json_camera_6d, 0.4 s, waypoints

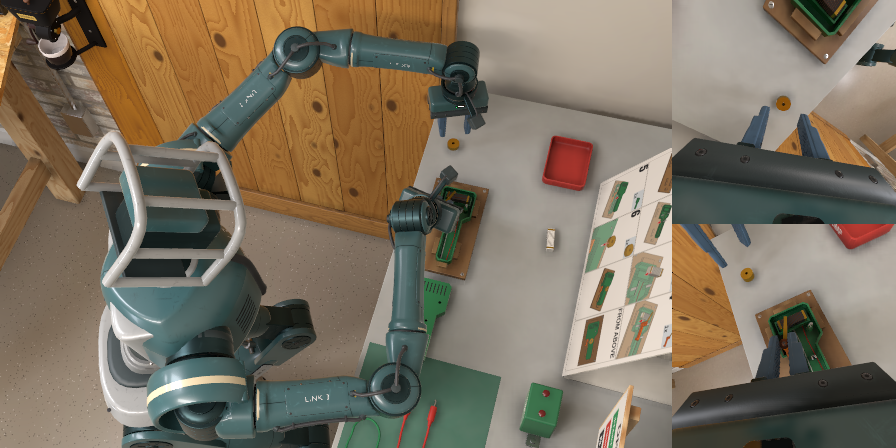R 210 -40 1690, 38 -14 92, 87 40 -30, 12. L 242 -195 1751, 6 48 87, -99 11 1, 40. Base. Camera 1532, -8 -47 -88
{"right": {"position": [0.210, -0.040, 1.690], "rotation": [0.324, -0.907, -0.271, 0.867, 0.399, -0.298], "gripper": 0.012}, "left": {"position": [0.242, -0.195, 1.751], "rotation": [0.097, 0.868, -0.487, -0.993, 0.114, 0.006], "gripper": 0.040}, "base": [0.000, 0.000, 0.000]}

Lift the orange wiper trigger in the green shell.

{"right": {"position": [0.210, -0.043, 1.684], "rotation": [0.451, -0.833, -0.322, 0.746, 0.549, -0.377], "gripper": 0.000}, "left": {"position": [0.242, -0.195, 1.751], "rotation": [0.109, 0.869, -0.482, -0.992, 0.123, -0.003], "gripper": 0.040}, "base": [0.000, 0.000, 0.000]}
